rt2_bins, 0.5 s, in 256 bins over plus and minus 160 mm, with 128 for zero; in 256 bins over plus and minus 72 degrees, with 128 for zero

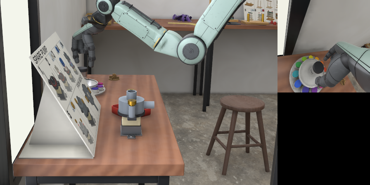R 692 -135 124, 0 0 -100, 77 -64 0, 45, tips 19 12 149, 19 100 150, 8 53 84, -13 50 75. Base. Camera 331 1424 466, 9 -96 -28, -100 -10 2

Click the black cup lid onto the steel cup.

0 87 135 163 128 128 128 146 129 129 128 128 128 128 127 128 130 128 127 130 128 128 128
